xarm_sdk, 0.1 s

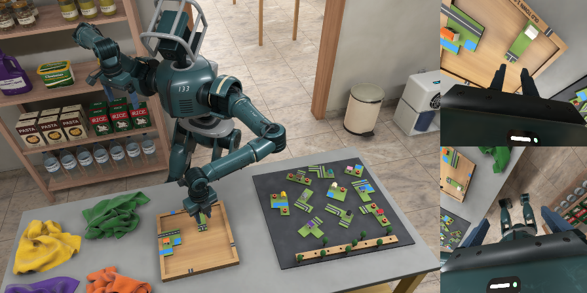R 350 -42 405, 0 0 -100, 0 -100 0, 110. L 478 340 92, 1 0 -100, -90 44 -1, 32. Base. Camera 1008 798 1090, -60 -40 -69, -49 87 -8
right.set_servo_cartesian([350.0, -41.8, 405.3, -179.9, 0.1, 0.0])
right.set_gripper_position(850)
left.set_servo_cartesian([477.7, 340.5, 91.6, -179.6, 0.4, -115.9])
left.set_gripper_position(249)
base.move(0.0, 0.0, 0.0)

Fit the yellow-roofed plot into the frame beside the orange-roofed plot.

right.set_servo_cartesian([349.7, -41.8, 405.3, -179.9, 0.0, 0.0])
left.set_servo_cartesian([436.1, 372.5, 90.6, -180.1, 0.4, -107.4])
